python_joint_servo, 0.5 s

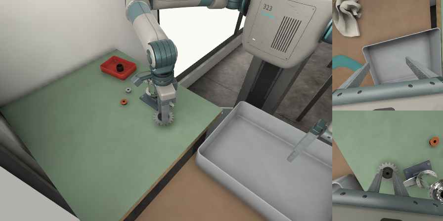R joints 96 27 -99 97 -86 83 -86, 621 -101 900, 0 0 -100, -43 -91 0, 33. L joints 106 61 -92 110 -78 98 -130, 542 365 1021, 0 0 -100, 0 -100 0, 128. Torso joints 646. Base. Camera 927 256 1459, -44 -49 -75, -74 67 -1
right.servo_j([1.674, 0.467, -1.722, 1.684, -1.498, 1.452, -1.496])
right.gripper.move(0.033)
left.servo_j([1.852, 1.061, -1.606, 1.919, -1.370, 1.718, -2.271])
left.gripper.move(0.128)
torso.move(0.646)
base.move(0.000, 0.000, 0.000)

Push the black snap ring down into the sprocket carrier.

right.servo_j([1.850, 0.516, -1.643, 1.689, -1.329, 1.604, -1.533])
right.gripper.move(0.023)
left.servo_j([1.851, 1.062, -1.607, 1.921, -1.371, 1.717, -2.270])
torso.move(0.647)
